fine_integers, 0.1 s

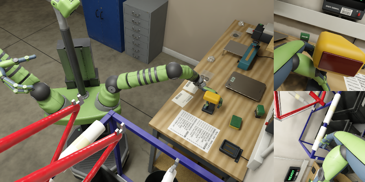R 361 -84 684, -1 99 -17, 93 -5 -36, 118, tips 15 -28 141, 23 110 144, 6 110 144. L 194 912 54, 78 -6 -63, -26 -94 -23, 76, tips 15 5 144, 23 -87 144, 6 -87 144. Camera 1038 237 1270, -66 10 -75, 15 99 1
36052,-8405,68366,-15037,-10325,-8575,11810,1507,-2774,14082,2316,11015,14384,617,11043,14375,19429,91219,5362,-27042,5217,-13089,7641,1530,467,14400,2304,-8660,14385,621,-8688,14374

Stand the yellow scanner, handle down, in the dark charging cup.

36038,-8394,68370,-15029,-10322,-8578,11810,1507,-2774,14082,2316,11015,14384,617,11042,14376,19368,91240,5377,-27054,5205,-13076,7047,1530,67,14500,2304,-8260,14385,621,-8288,14374
